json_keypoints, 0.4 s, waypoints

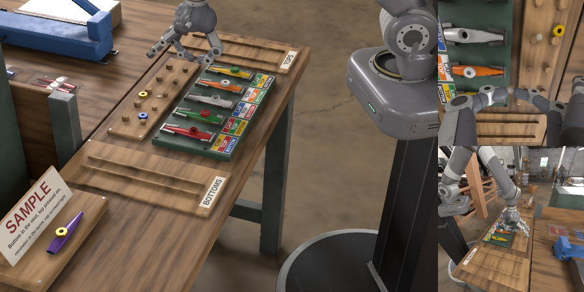R 474 -361 60, 2 -1 -100, 83 -56 2, 9, tips 0 -18 158, 30 120 161, 0 15 160, -30 120 160. Base. Camera 790 1213 976, -19 -78 -60, -97 23 1
{"arm": {"points": [471.7, -359.9, 179.8, 461.9, -353.3, 59.5, 486.4, -369.7, 60.2], "thumb": [0.0, -17.8, 158.1], "index": [30.3, 120.5, 160.6], "middle": [0.0, 15.0, 160.2], "ring": [-30.3, 119.8, 160.5]}, "base": [0.0, 0.0, 0.000]}

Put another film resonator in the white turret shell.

{"arm": {"points": [452.0, -249.7, 176.2, 441.0, -245.1, 56.0, 466.8, -255.3, 56.4], "thumb": [0.0, -17.1, 157.9], "index": [30.3, 119.8, 161.1], "middle": [0.0, 13.9, 159.8], "ring": [-30.3, 119.8, 160.4]}}
